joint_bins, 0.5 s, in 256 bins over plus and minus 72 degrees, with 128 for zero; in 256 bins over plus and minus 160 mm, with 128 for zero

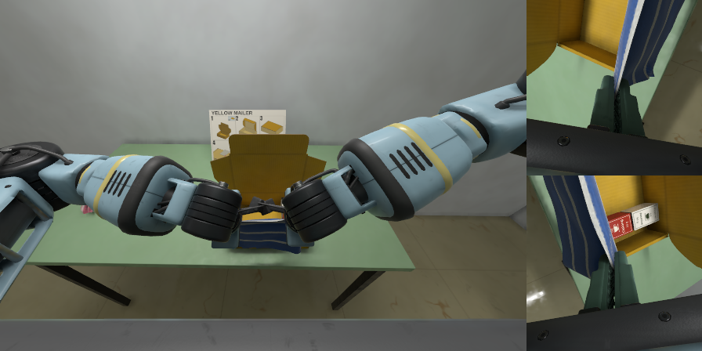R joints 123 21 -115 133 66 -75 27, 371 -72 1052, 50 0 -86, 86 0 50, 4. L joints 99 27 -93 133 58 -96 16, 368 72 1047, 49 0 -87, -87 0 -49, 3. Torso joints 507. Base. Head 0 42. Camera 110 -1 1439, 74 0 -67, 0 -100 0

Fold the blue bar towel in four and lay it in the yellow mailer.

128 128 128 128 128 128 128 13 128 128 128 128 128 128 128 0 128 127 118 128 128 128
